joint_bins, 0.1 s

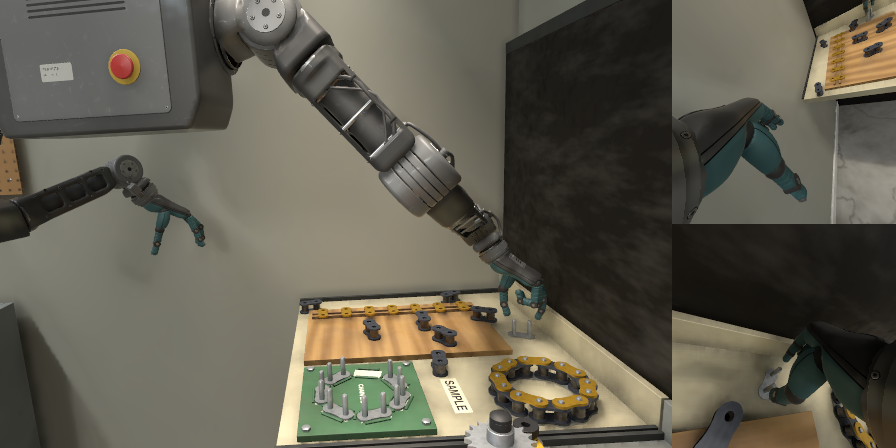R joints -12 42 8 71 7 -74 101, 299 -698 57, 0 1 -100, -32 -95 -1, 31, tips 15 15 125, 15 79 125, 7 44 74, -10 41 66. L joints -17 21 -17 130 27 -71 -17, 352 121 209, -1 -1 -100, -71 71 0, 96, tips 15 12 123, 21 -106 124, 4 -106 125, -13 -107 122. Torso joints 608. Base. Camera -713 -439 456, 97 14 -18, 14 -99 -5

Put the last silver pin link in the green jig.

130 127 126 124 126 132 128 82 128 129 128 128 127 128 128 128 128 128 128 128 128 128 128 128 128 128 128 255 128 128 128 128 128 128 128 128 128 128 128 128 128 128 128 128
